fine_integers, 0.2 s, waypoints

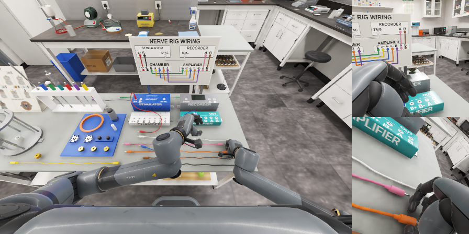R 393 -293 -2, 0 0 -100, 94 -33 0, 9, tips 17 28 107, 25 63 108, 6 44 75, -13 41 66. L 421 -104 212, 22 -63 -75, -96 -2 -27, 28, tips 17 -25 123, 26 -69 124, 6 -69 124, -13 -40 67. Base. Head 0 52. Camera 125 0 663, 62 0 -79, 0 -100 0
39285,-29286,-170,-25611,-18152,0,881,1697,2840,10704,2546,6333,10829,560,4410,7483,-1314,4058,6634,42103,-10367,21165,18302,-19863,9465,2753,1693,-2466,12325,2551,-6874,12435,560,-6865,12439,-1308,-4009,6717,0,0,0,-3,9066

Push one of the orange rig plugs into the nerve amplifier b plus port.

39184,-29298,-129,-25597,-18142,50,900,1743,2854,10749,2596,6419,10880,560,4411,7493,-1321,4064,6602,42129,-10377,21138,18303,-19861,9462,2738,1697,-2478,12325,2527,-6922,12423,560,-6888,12422,-1329,-3979,6687,0,0,4,0,9066
